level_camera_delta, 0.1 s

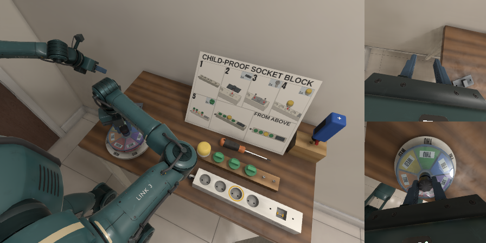R -231 613 399, 0 100 -1, 95 0 31, 31. L -385 568 695, 28 81 52, 88 0 -48, 42. Base. Camera 692, -1 82 57, 100 1 0

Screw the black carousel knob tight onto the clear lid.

R500501500500554500491 L500499500 B500500500
